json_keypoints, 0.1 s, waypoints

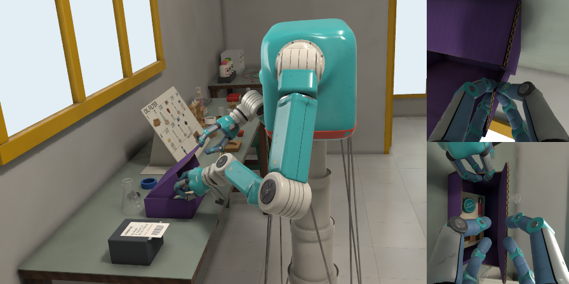R 331 39 195, 75 37 -55, 63 -65 42, 27, tips 0 -21 123, 22 0 123, 0 19 122, -22 0 123. L 397 155 99, 82 -34 -45, -17 61 -77, 6, tips 0 8 122, 10 0 124, 0 -12 124, -7 0 123. Base. Camera -6 1446 685, 20 -93 -31, -98 -19 -8
{"right": {"points": [241.6, -4.7, 261.0, 316.5, 54.8, 184.9, 346.3, 24.0, 204.6], "thumb": [0.0, -21.2, 122.9], "index": [22.2, 0.0, 123.3], "middle": [0.0, 19.3, 122.2], "ring": [-21.6, 0.0, 122.9]}, "left": {"points": [297.7, 195.8, 152.7, 394.5, 162.7, 88.6, 398.9, 146.6, 109.0], "thumb": [0.0, 7.7, 122.5], "index": [9.9, 0.0, 123.7], "middle": [0.0, -12.0, 124.5], "ring": [-6.8, 0.0, 122.6]}, "base": [0.0, 0.0, 0.000]}

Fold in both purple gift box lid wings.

{"right": {"points": [242.7, -4.9, 260.2, 315.5, 56.7, 182.7, 349.1, 22.3, 205.0], "thumb": [0.0, -20.7, 122.9], "index": [22.9, 0.0, 123.4], "middle": [0.0, 24.6, 124.0], "ring": [-21.7, 0.0, 122.8]}, "left": {"points": [298.2, 195.2, 153.1, 395.0, 160.0, 90.8, 398.4, 147.8, 106.3], "thumb": [0.0, 2.5, 119.7], "index": [-0.2, 0.5, 118.5], "middle": [0.0, 0.5, 118.5], "ring": [1.9, 0.0, 117.8]}, "base": [-0.7, 0.0, 0.000]}
